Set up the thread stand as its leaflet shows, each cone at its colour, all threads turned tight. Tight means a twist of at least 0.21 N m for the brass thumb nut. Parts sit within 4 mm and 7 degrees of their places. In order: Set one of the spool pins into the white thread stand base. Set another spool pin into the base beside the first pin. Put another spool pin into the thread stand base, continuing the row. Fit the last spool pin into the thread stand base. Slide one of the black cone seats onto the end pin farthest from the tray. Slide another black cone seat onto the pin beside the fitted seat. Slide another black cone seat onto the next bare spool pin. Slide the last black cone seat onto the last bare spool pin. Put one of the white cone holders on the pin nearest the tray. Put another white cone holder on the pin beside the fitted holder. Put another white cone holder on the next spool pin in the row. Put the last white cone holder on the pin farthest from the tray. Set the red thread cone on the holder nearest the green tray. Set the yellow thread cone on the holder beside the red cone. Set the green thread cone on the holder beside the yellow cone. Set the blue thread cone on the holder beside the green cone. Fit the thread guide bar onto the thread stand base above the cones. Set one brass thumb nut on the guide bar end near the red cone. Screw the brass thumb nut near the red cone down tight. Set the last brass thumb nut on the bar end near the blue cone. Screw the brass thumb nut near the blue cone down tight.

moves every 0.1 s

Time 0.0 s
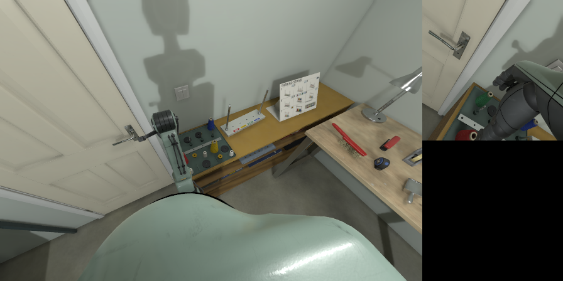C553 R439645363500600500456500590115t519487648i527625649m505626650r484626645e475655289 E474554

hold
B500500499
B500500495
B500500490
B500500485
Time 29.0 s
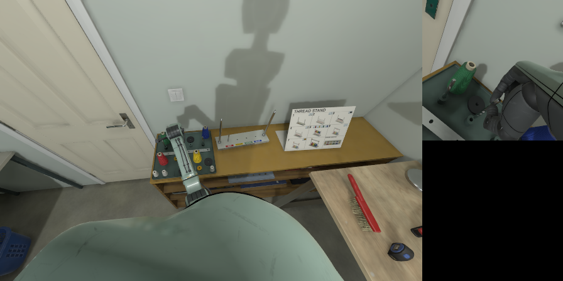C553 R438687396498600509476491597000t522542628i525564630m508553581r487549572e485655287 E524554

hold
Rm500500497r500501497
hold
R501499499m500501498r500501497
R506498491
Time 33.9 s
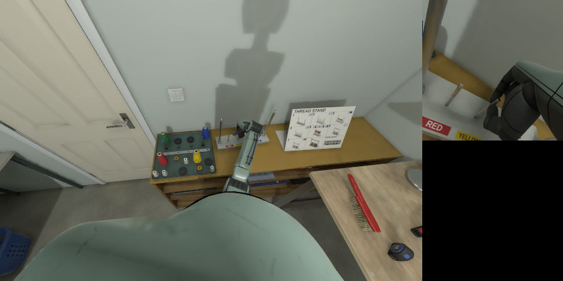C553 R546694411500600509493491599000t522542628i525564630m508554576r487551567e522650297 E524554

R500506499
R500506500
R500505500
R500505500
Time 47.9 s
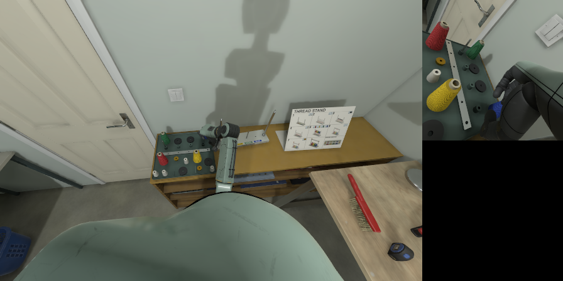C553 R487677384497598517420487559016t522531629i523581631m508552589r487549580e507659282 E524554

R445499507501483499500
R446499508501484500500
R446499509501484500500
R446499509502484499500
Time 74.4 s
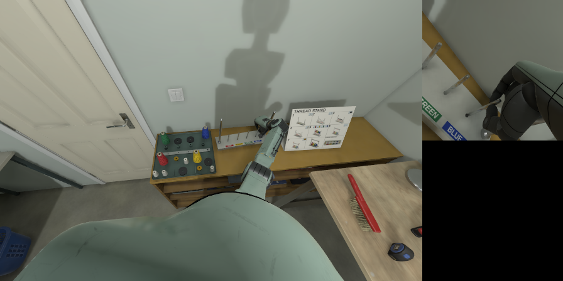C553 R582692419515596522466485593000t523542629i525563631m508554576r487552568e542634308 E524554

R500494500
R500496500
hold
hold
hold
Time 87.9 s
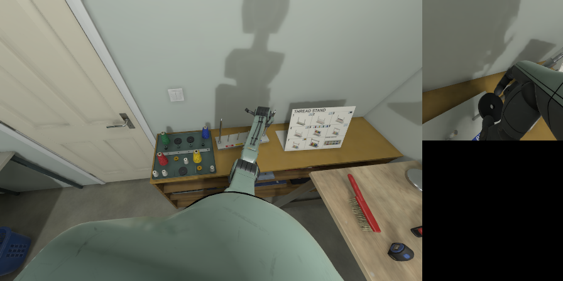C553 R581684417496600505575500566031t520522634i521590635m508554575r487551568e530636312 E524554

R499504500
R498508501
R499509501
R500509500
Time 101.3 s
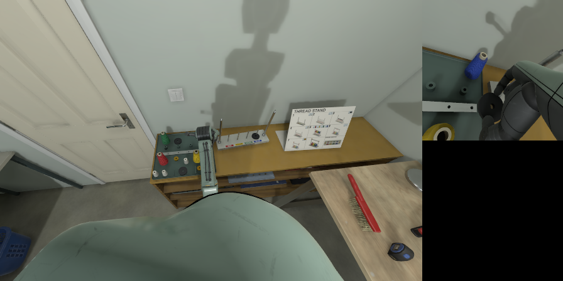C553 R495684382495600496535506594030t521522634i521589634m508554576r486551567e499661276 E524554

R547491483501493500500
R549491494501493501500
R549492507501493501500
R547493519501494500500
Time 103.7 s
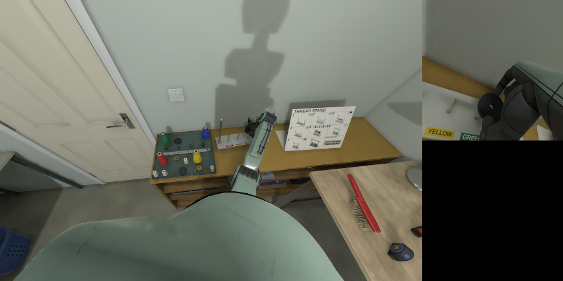C553 R563688414493600500506500600030t521522634i521589634m508554576r486551567e532640306 E524554

R500516500
R500522501
R500527501
R500529500
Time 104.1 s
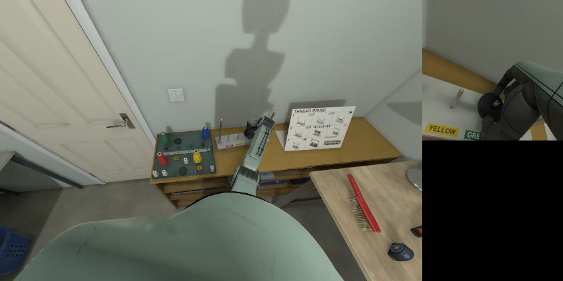C553 R563697414493600500506500600030t521522634i521589634m508554576r486551567e532641306 E524554

R500527500
R500520500
R500514500
R500508500
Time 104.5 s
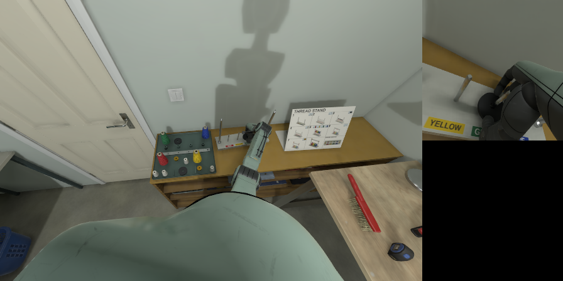C553 R563707414493600500506500600030t521522634i521589634m508554576r486551567e532640307 E524554

R500504500
hold
hold
Rt501508498i501494499
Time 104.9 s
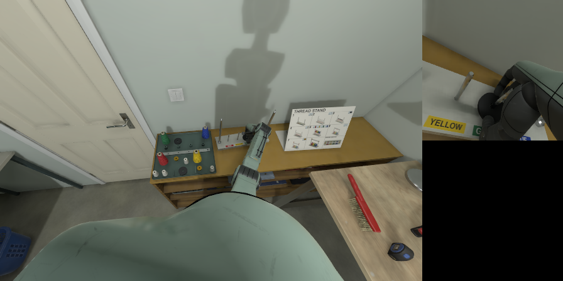C553 R563708414493600501506500600030t520522634i521589634m508554576r486551567e532640307 E524554

R500500500t500503499i500498499
R500499500t500500501i500500501
R500498500t500499502i500500502
R500496500t499499502i500501503
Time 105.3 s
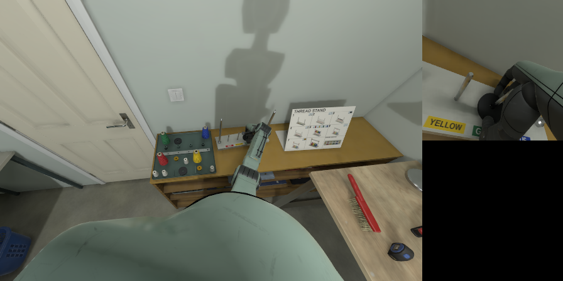C553 R563707414493600501506500600031t520521635i521590635m508554576r486551567e532640307 E524554

R500494500t498499502i499501503
R500487500t499497504i499504505m500499504r500499504
R500479500i499504504m500500507r500499506
R500468500t500497502m500500507r500499507
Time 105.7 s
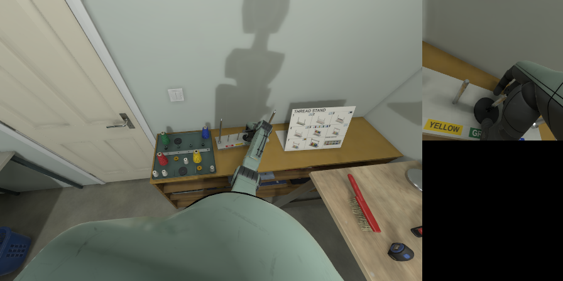C553 R563702414493600501506500600036t519519639i520594641m508553580r486550570e532641306 E524554

R500459499t500498501i499502500m500500507r501499507
R497458497m500499506r501499506
R492463493499501500500i500501500m500499505r501499505
R481474484499502500500r500499503
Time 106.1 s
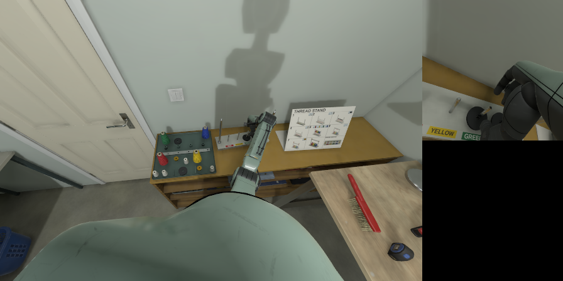C553 R561684412493600501507500600038t519517640i520596641m508553588r487549578e531642305 E524554

R470484475499502500500m500500502
R462492469498503500500
R459496466498503500500
R457500464498503500500
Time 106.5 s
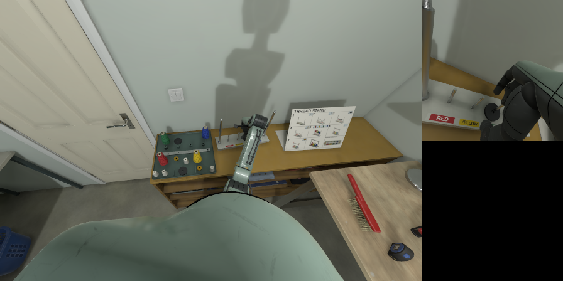C553 R546679399494600500511501599038t519517640i520596641m508553590r487548580e521652294 E524554

R457502465498503500500
R456503466498504500500
R454504467497504500500
R452505470497504500500
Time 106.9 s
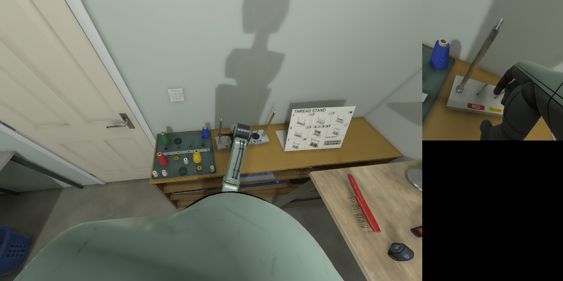C553 R527680384495600498518502598038t519517640i520596641m508553590r487548580e510660279 E524554

R451505475498504500500
R449505487498504500500
R447505500497504500500
R447505513497504500500
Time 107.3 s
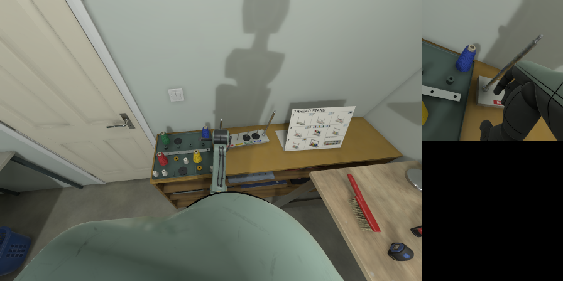C553 R504682378496600496524505597038t519517640i520596641m508553590r487548580e503662273 E524554

R449505522498504500500
R451506526499504500500
R452507527499504500500
R452508525499504500500
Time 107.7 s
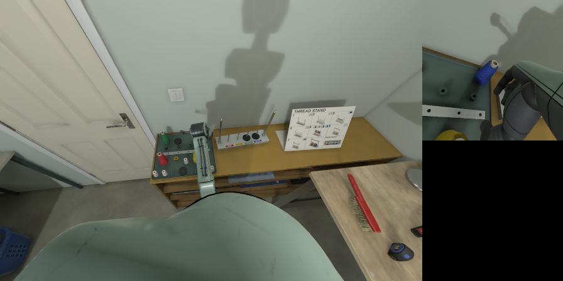C553 R482685388496600494531507595038t519517640i520596641m508553590r487548580e495658284 E524554

R452509523499504500500
R451511522500503500500
R450512521500503500500
R451513520500503500500
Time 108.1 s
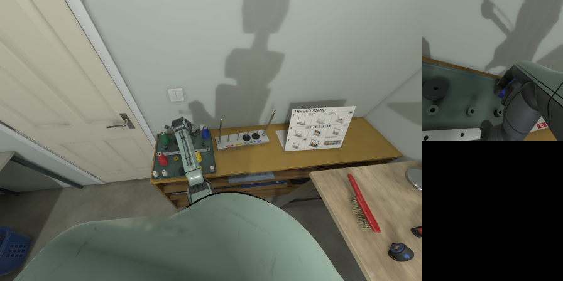C553 R460690398496600492536509593038t519517640i520596641m508553590r487548580e484651295 E524554

R452515520500503500500
R456518518
R461519516500501500500
R469521512500501501500
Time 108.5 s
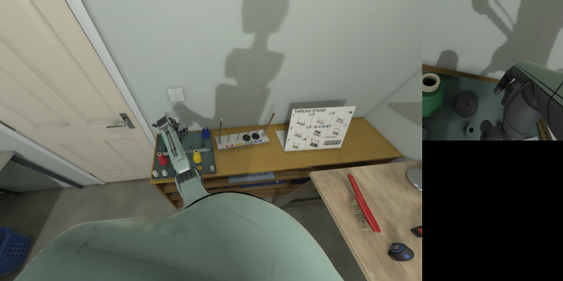C553 R440697406497600491539510591038t519517640i520596641m508553590r487548580e473641305 E524554

R478521509
R490520505
R497516501
R501509500
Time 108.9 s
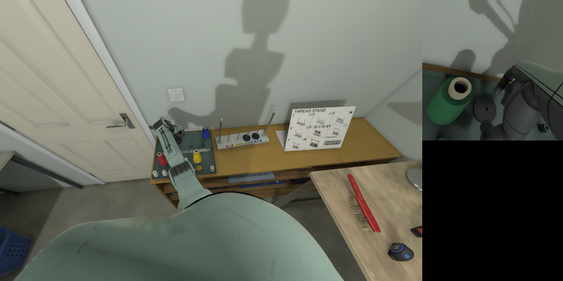C553 R434706408496599491540510591038t519517640i520596641m508553590r487548580e469636309 E524554

hold
hold
hold
R501507500501500500500
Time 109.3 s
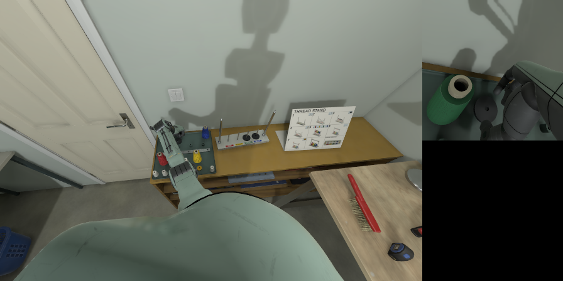C553 R434706409496600491540510591038t519517640i520596641m508553590r487548580e469637309 E524554

R501514499
R500513499
R500509500
R500505500
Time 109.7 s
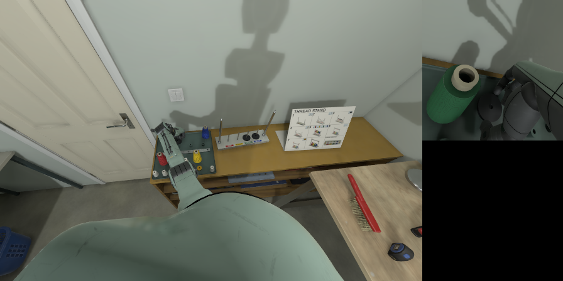C553 R434711409496600492540509591038t519517640i520596641m508553590r487548580e468636309 E524554

R500504499
hold
hold
R500506499t501502496i500499497
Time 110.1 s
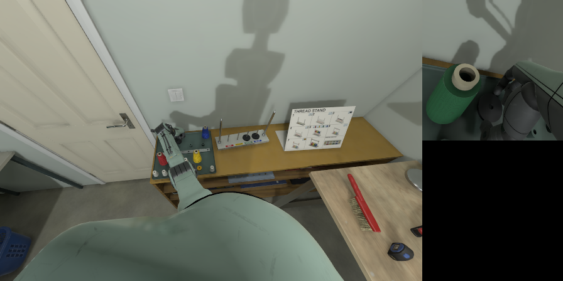C553 R434712409496600493540508591038t519517640i520595640m508553590r487548580e468636309 E524554

R500508499t501503500i500497500m500500499r500500499
R500509499t501508499i501492499m500500496r500500497
R500508498t501512498i502488498r500500496
Rt501510497m500500496
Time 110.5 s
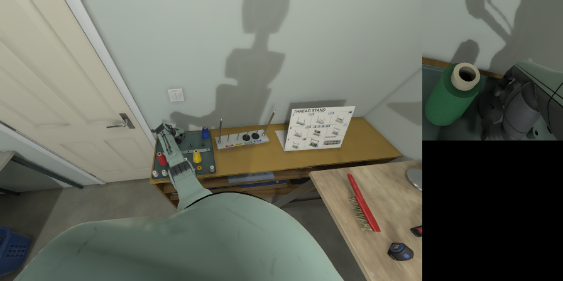C553 R434713410496600494540507591029t520523638i521590638m508553586r487548576e468636310 E524554

Rt500503498i500496499m500500496r500500497
Rt500499500i500499500m500500496r500500497
Rm500500496r500501497
Rt500501499i500499499
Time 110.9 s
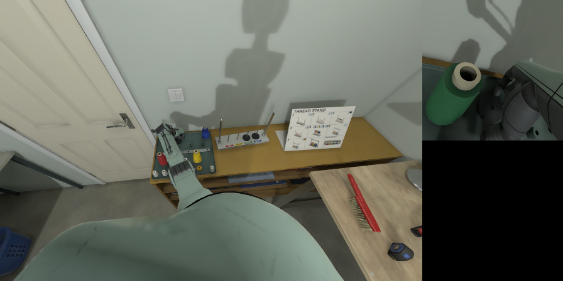C553 R434713410496600493540508591030t520522636i521590637m508553581r487549573e468636310 E524554

Rt501503498i501497498m500501497r500501497
Rr500501497
Rt501504499i501496499
R500504498t501505498i501495498r500501499
Rt501506498i501494498
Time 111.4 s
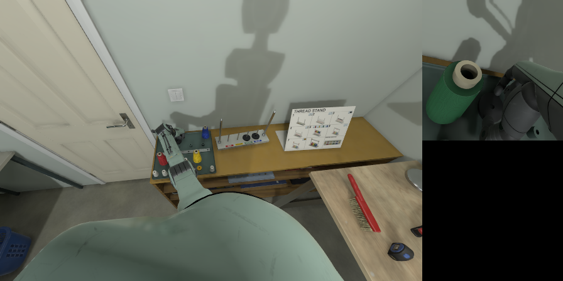C553 R434713409496600493540508591030t521523634i521590635m508554579r487550570e468636310 E524554

Rt501507498i501493498
R500502499t501508498m500500499r500500499
R500501499i501492498
R500500499t501509497i501491497m500500498r500501499
R500499499
R500498499
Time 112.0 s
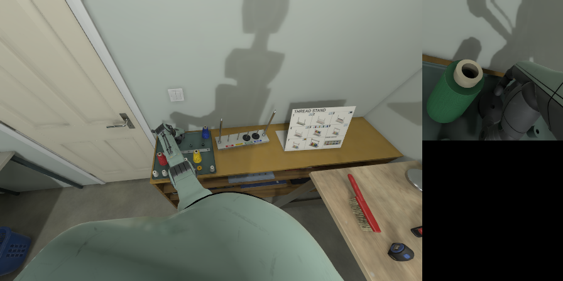C553 R434713409496600492540509591030t521522634i521589634m508554577r487551569e468636309 E524554

R500497500t500510497m500500499r500500499
R501498500
R501497500
R500497500
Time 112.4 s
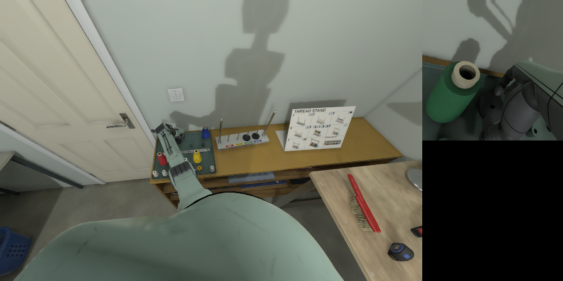C553 R434712408496600492540509591030t521522634i521589634m508554576r487551568e469637309 E524554

R499496500
R500495500
R500495500
R501494500
